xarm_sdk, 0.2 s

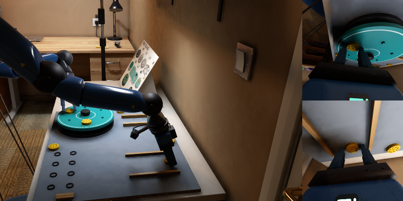R 712 -251 811, 34 1 -94, -1 100 1, 51. L 344 94 858, 8 -50 -86, 99 14 1, 36. Base. Camera 474 -1076 1388, 18 90 -39, 98 -18 4
right.set_servo_cartesian([711.8, -251.0, 810.8, 179.7, 20.2, -179.3])
right.set_gripper_position(460)
left.set_servo_cartesian([344.3, 93.7, 858.1, 179.4, 30.5, 97.7])
left.set_gripper_position(326)
base.move(0.0, 0.0, 0.0)

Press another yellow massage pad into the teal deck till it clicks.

right.set_servo_cartesian([713.8, -250.3, 809.8, 179.7, 20.0, -179.3])
left.set_servo_cartesian([345.0, 95.3, 853.4, 179.9, 29.9, 98.0])
left.set_gripper_position(236)
base.move(0.2, -0.1, 0.0)
